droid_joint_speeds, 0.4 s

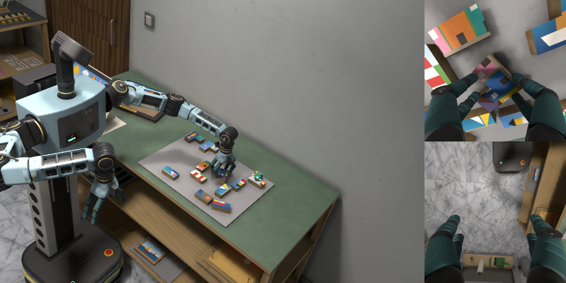R joints 113 48 -97 102 -73 97 144, 462 -191 290, 0 0 -100, 0 100 0, 112, tips 19 -66 131, 19 66 131, -19 66 131, -19 -66 131. L joints 57 56 -58 58 -107 84 60, 525 493 44, 0 0 -100, 46 89 0, 55, tips 19 36 131, 19 -36 131, -19 -35 131, -19 37 132. Torso joints 701. Base. Camera 1161 -830 1301, -38 71 -59, 81 56 15

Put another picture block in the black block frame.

[0.00, 0.00, 0.00, 0.00, 0.00, 0.00, 0.00, 0.00, 0.000, 0.000, 0.000, 0.000, 0.000, 0.000, 0.000, 0.000, 0.000, 0.000, 0.000, 0.000, -0.12, 0.35, 0.08, 0.43, 0.13, 0.07, 0.43, 0.64, 0.000, 0.000, 0.000, 0.000, 0.000, 0.000, 0.000, 0.000, 0.000, 0.000, 0.000, 0.000, 0.000, 0.000, 0.000, 0.000]
